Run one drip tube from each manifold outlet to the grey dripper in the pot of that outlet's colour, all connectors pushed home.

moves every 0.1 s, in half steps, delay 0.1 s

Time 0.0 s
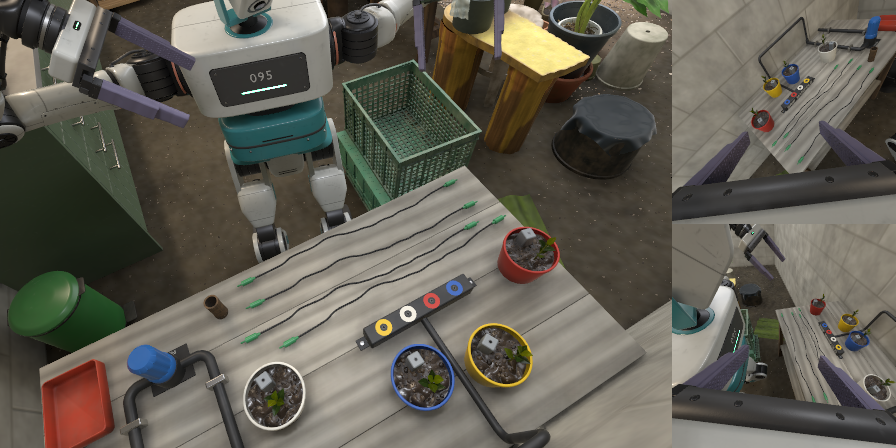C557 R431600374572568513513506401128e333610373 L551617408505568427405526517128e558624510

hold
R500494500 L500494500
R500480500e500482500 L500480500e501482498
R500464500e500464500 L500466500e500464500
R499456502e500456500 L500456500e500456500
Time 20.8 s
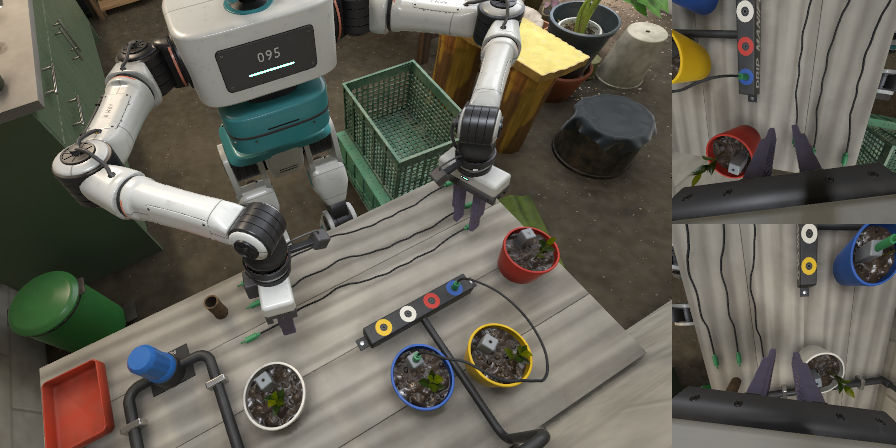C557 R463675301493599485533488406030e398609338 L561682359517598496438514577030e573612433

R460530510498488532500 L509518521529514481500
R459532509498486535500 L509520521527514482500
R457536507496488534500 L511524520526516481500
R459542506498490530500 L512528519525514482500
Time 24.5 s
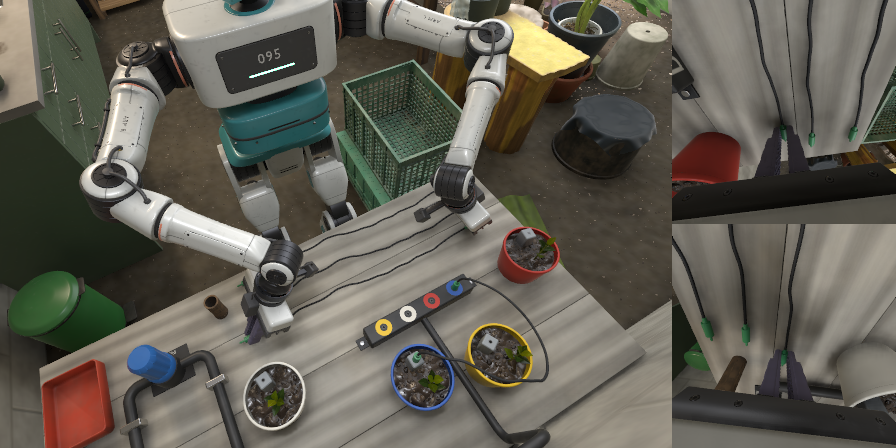C557 R441700301461589478548500412011e399618338 L571700369538590521453500588011e568617423

R504418504502504496500 L497418497497498503500
R507406504500508489500 L496406493491492508500
R511404506502512482500 L496404487486486511500
R517412503502518476500 L495410483481484515500
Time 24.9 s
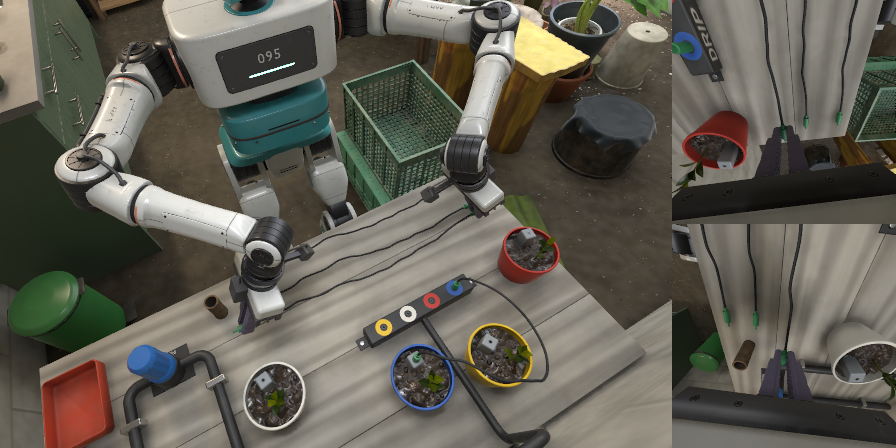C557 R443680302468593481543496410011e394609338 L570680367532593516448503585011e570609428

R521422502501520472500 L496420479478482518500
R524428502499520470500 L496430473475480518500
R527434502499520470500 L495434469474480516500
R532440502499520470500 L497440465474482516500
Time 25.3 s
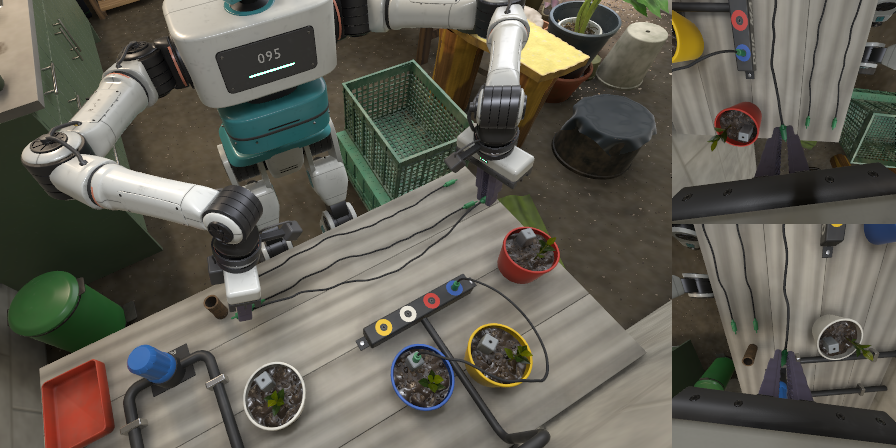C557 R448664302486598485527489404011e387603339 L569664362518598502435510575011e572604433

R535446502501520469500e477480505 L495446460475482518500
R541450503499518467500 L496452455474482516500
R542456501498518469500 L496454452473484515500
R547462503498516469500 L496462449473484518500
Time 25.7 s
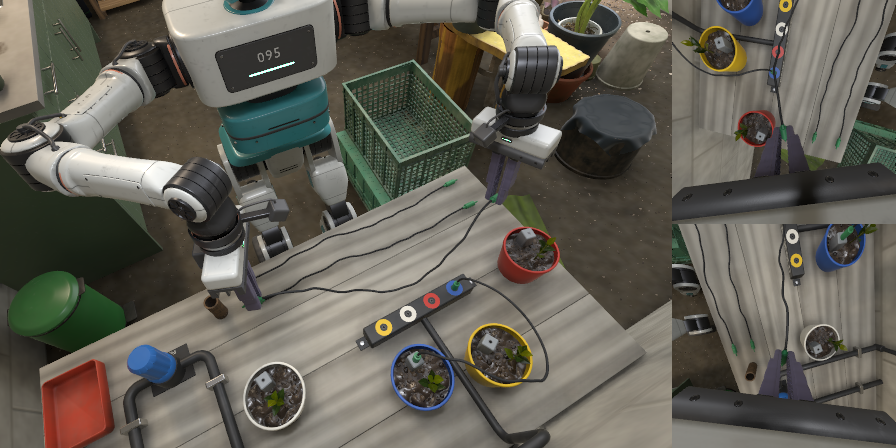C557 R457653303508599485509484402011e383600340 L568653352506599485424515564011e573603435

R549468503498516469500 L494468445473484518500
R552476503497516467500 L492476442471486516500
R554482504498514466500 L492480439471488516500
R555488503498514466500 L492488439470488518500
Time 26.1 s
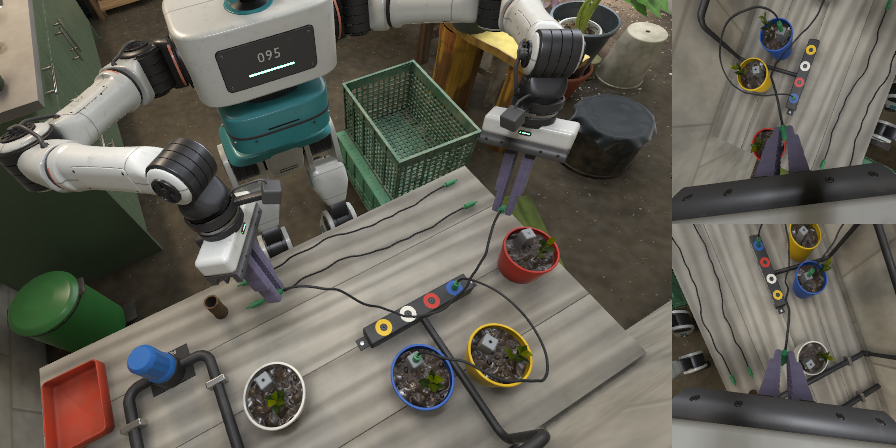C557 R468647304529594481493482402011e379602340 L566647340496593465416516551011e573604436

R558494503498512466500 L492494436470488518500
R559498504497512465500 L495498436470488518500
R558500506497512465500 L493498435468490519500
R558500506497510465500 L492498436468492519500e504520504
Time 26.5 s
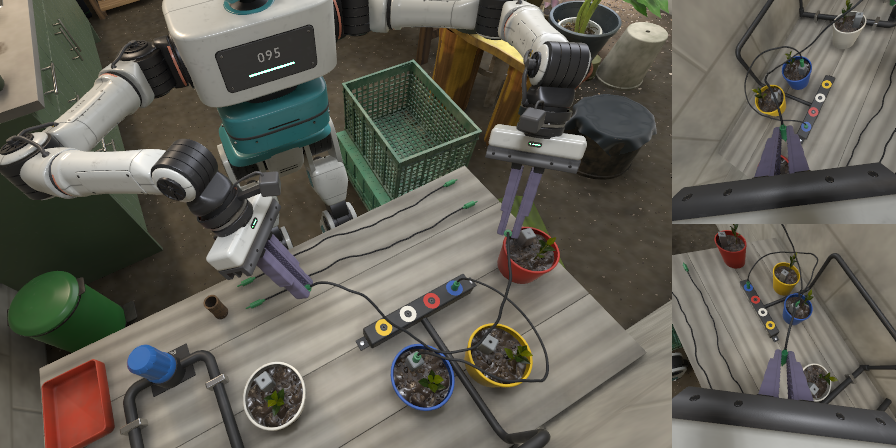C557 R481646305550583475479484404011e376607340 L565646325488582444410514540011e574609436

R558498506498508463500 L490500437470492518500e503524503
R555502506498506463500 L490502440470492518500e503534503
R554508504500506465500 L490504440470494520500e501538499
R552518503500506465500 L492508442470496520500
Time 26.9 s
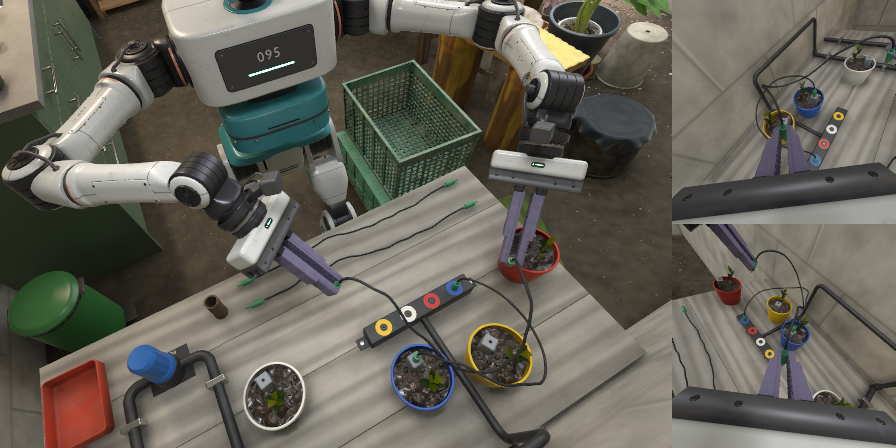C557 R493646306569566471470490405011e374614340 L563646312481565426406509532011e574616435

R551530501500506465500 L492516445470496520500
R551548501501506466500 L490526446473496520500
R551564501501504472500 L489536445477496516500
R544582497500502483500 L490546452487496510500
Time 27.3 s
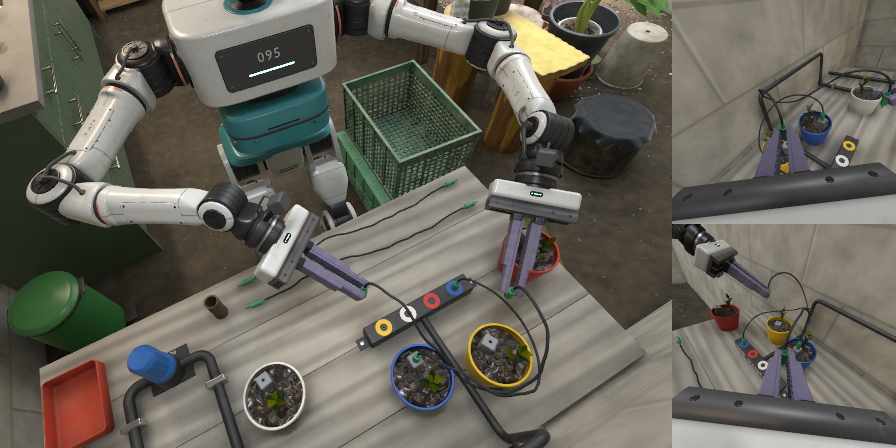C557 R505656306582548468464499407011e375628340 L560651300475546415404501529011e572627432

R536590494e528558506 L491550462494498503500
R526588495499500499500e528546506 L494548473
R517582495e520542509 L495546480500500500500
R513568493e517536509 L498536486
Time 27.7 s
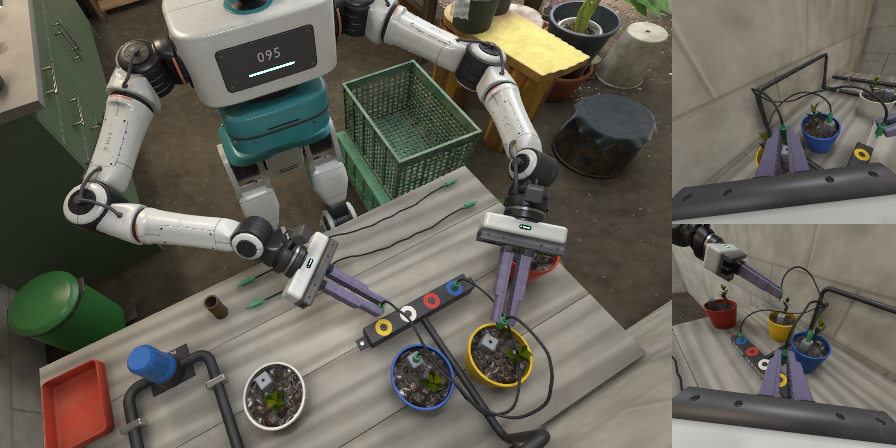C557 R511676305583545468464500407011e381639342 L559662293475543413404500528011e567633426

R511554495e515528507 L496528490
R507540496e511520506 L496522493
R504526499e507514504 L499516496
R501512499e503508503 L500506497
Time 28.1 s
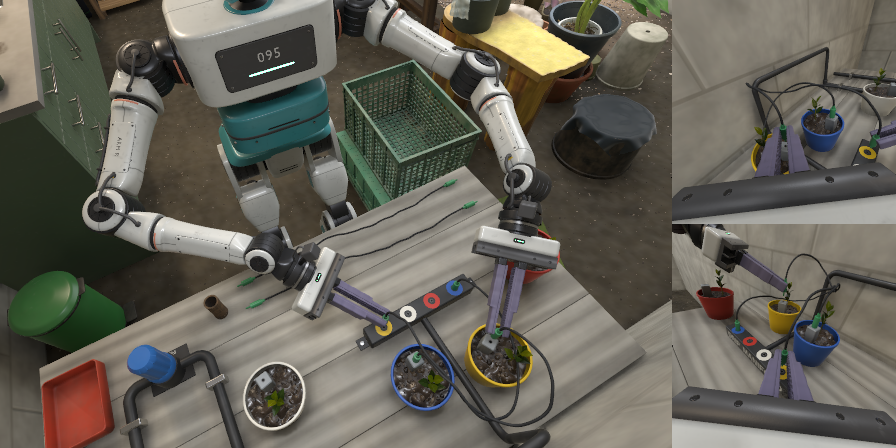C557 R513685304583545468464500407011e384644343 L558667291475543413404500528011e565636424

R500504500e499502501
R500500500e500498500
Re500498500 L500500500
hold
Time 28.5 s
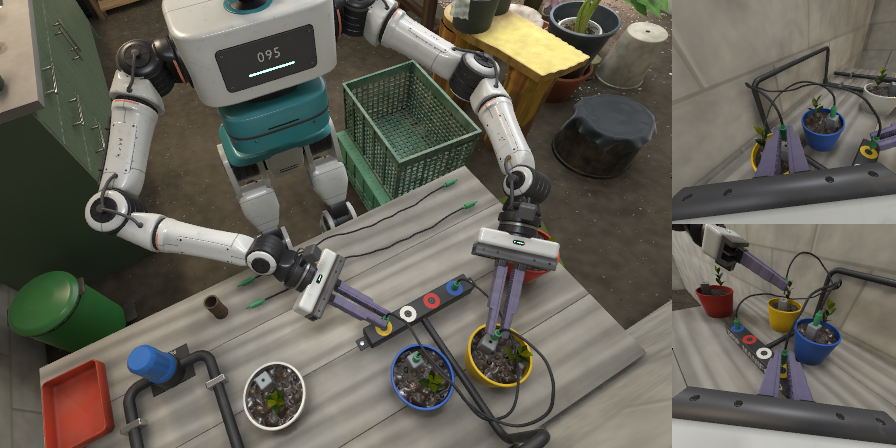C557 R513685304583545468464499407011e384644343 L558667291475543413404500528011e565636424

hold
R499502499 L500502500
R497504497500500497500 L501504499
R494508497 L501510499499500501500
R496512498500500497500 L501512499
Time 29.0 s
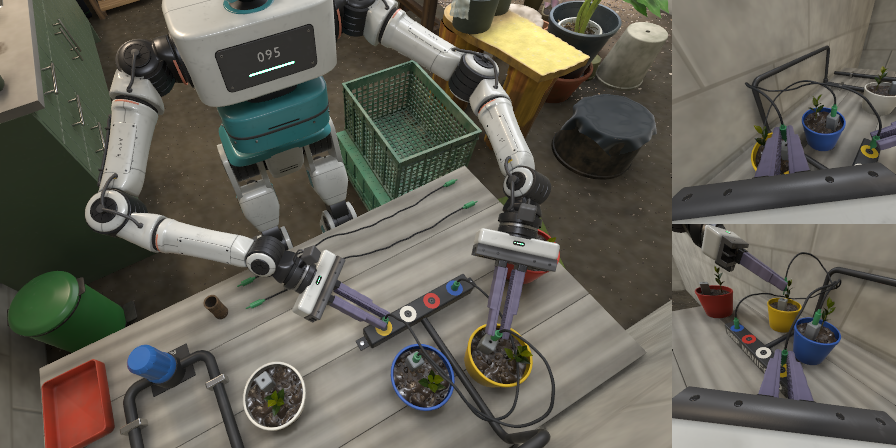C557 R512686304584544468464500407011e384645344 L559669291474543413404500528011e565637424

R499512499 L501512499
R499510499 L500510500
R500510500 L500510500
R500512500 L500510500
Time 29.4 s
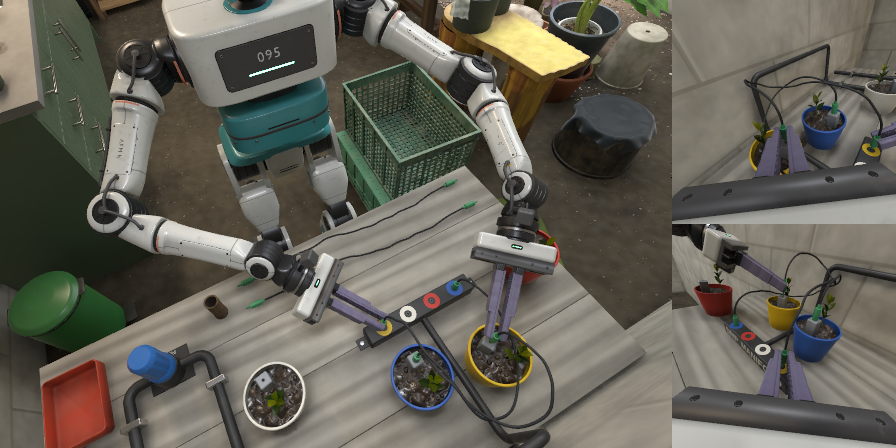C557 R512689304584544468464500407011e384647344 L559671291475543413404500528011e564638423

R499514499 L500512500
R497518497501502501500 L500516500
R496526498503502506500 L500524503504500499500
R494532497 L500534503507500499500
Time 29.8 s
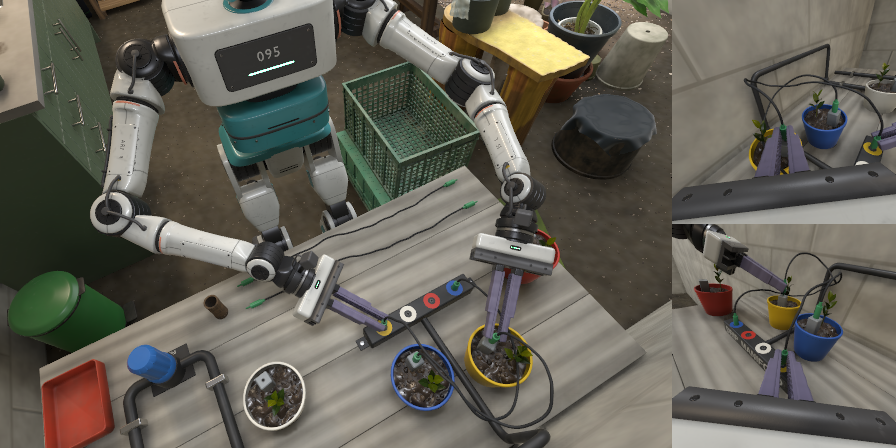C557 R512690304584543468464500407011e384648345 L559672291475542413404500528011e564639423

R493540496503502509500 L500542503510502499500
R490548495505502511500 L500550503
R489556494507504513500 L500558503513502499500
R489564494507504516500 L501566504517502498500
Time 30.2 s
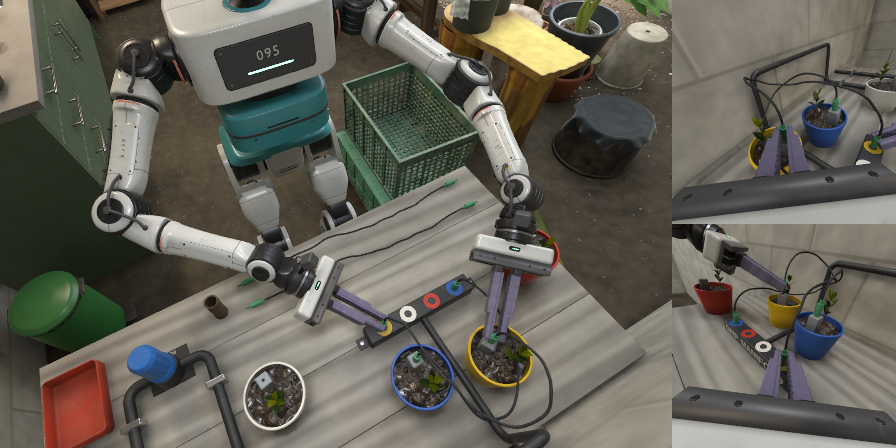C557 R512692304584543468464501407011e385649345 L559673291474541413404500528011e563640422

R489562494 L500570506
R486564494507502516500e506494494 L500574506
R486566494e506492494 L500574506517502498500
hold
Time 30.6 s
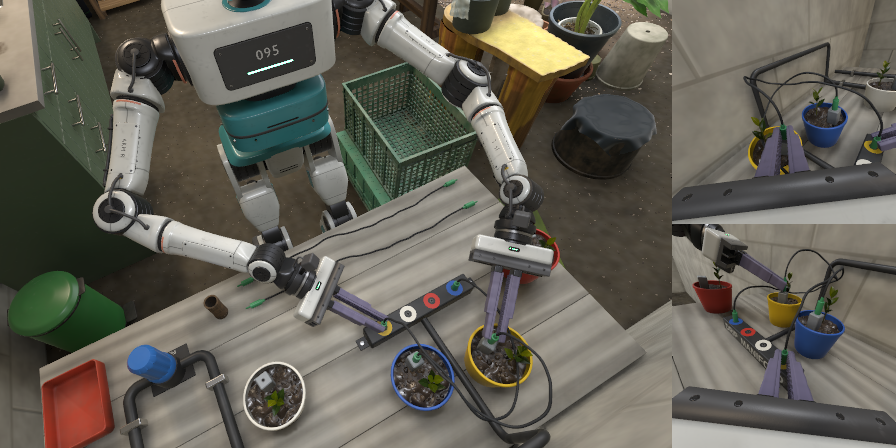C557 R512692304584543468464500407011e385648345 L559673291475542413404500528011e563641422

hold
hold
R485570495508504517500
R482574495509504519500
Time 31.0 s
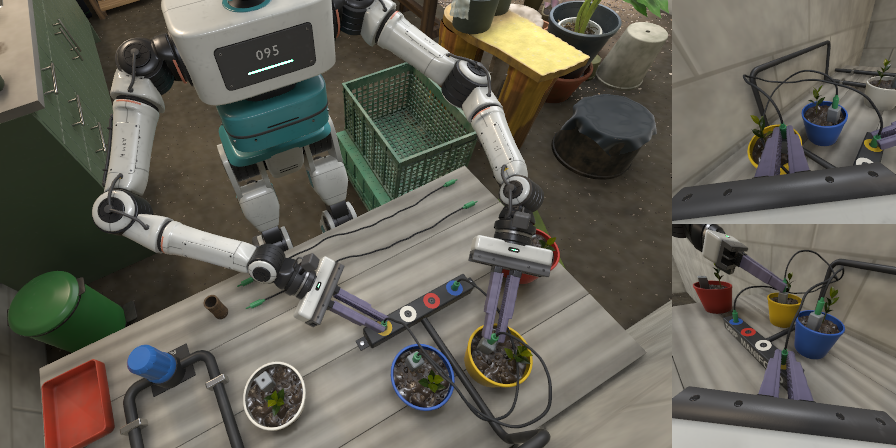C557 R512692304585543468464500407011e385648345 L559674291475542413404500528011e563641422

R482576495509504521500
R480580497 L500564503
hold
hold
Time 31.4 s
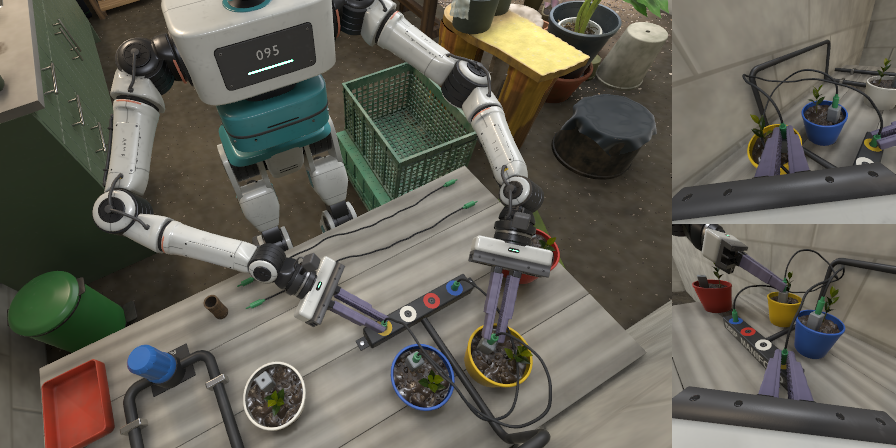C557 R512692304584543468464500407011e386648345 L559674291475543413404500528011e562641422

hold
R484556498508504514500 L500546503511502497500
R490534498505502509500 L499528501507500499500
R496516498501500504500 L500512500503500500500
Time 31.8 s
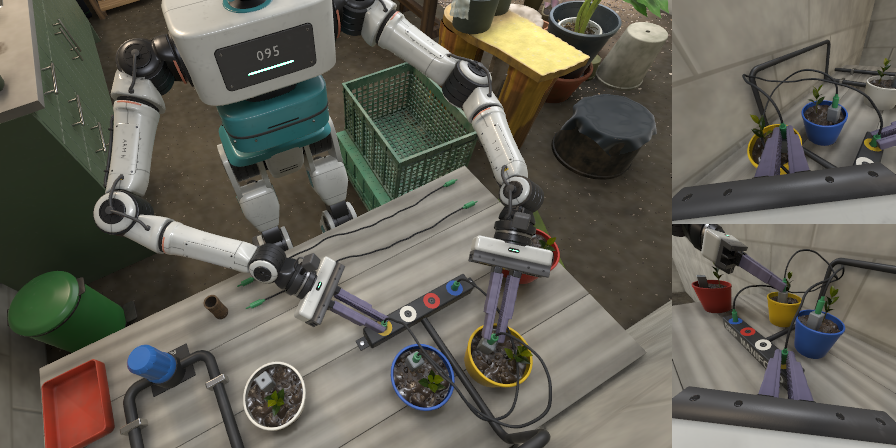C557 R512692304584543468464500407011e385649345 L559674291475542413404500528011e563640423

R500500500500500500500 L500500500500500500500
R500496500 L500496500
hold
L500496500499500501500
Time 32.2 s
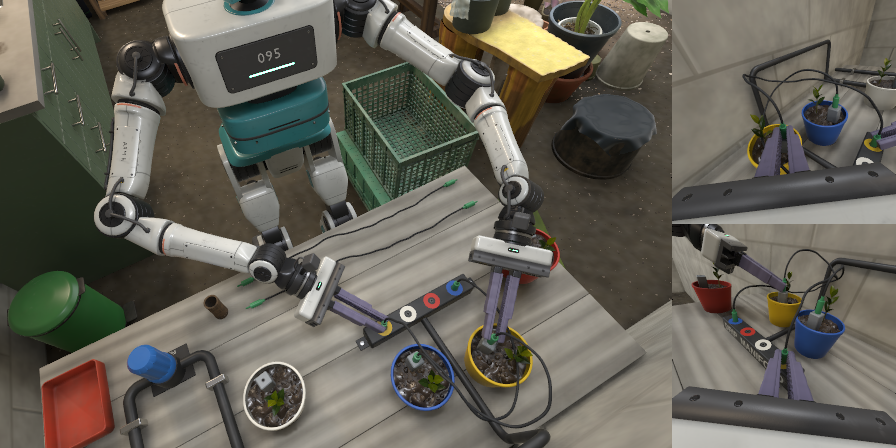C557 R512692304584543468464500407011e384650345 L559674291475543413404500528011e564640424

R500496500499500499500
hold
hold
R500498500500500500512 L500498500500500500512
R500500500 L500500500
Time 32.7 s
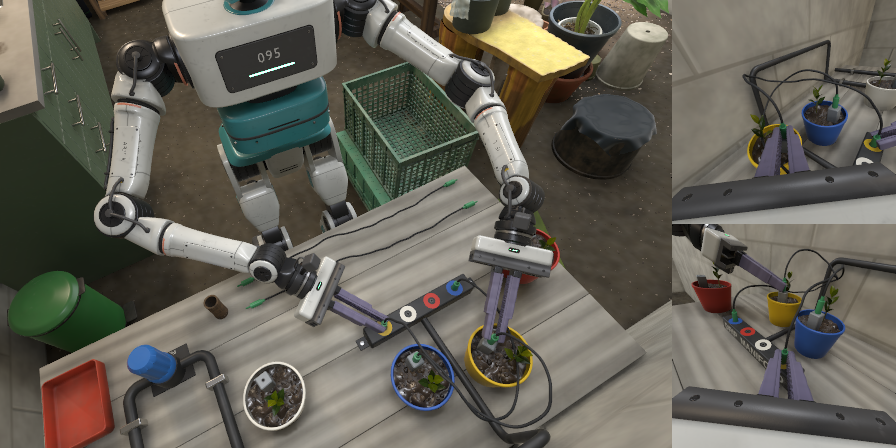C557 R512692304584543468464500407011e384649345 L559674291475543413404500528011e564640424

hold
hold
L500502500
hold
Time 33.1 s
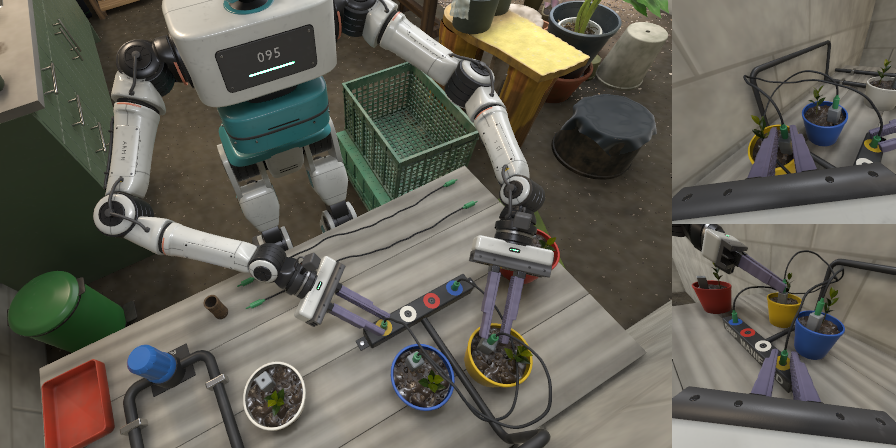C557 R513692304584543468464500407023e384649345 L559674291475542413404500528023e564640423

hold
hold
hold
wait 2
R500504500 L499504501
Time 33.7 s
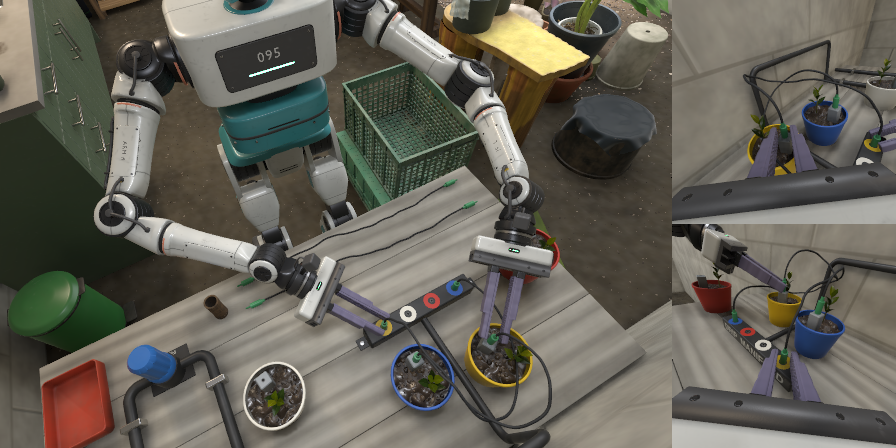C557 R513692304584543468464500407023e384649345 L559674291475542413404500528023e564640424

hold
hold
hold
R490494504 L504496513
R479488506500500500507 L508488529500500500507
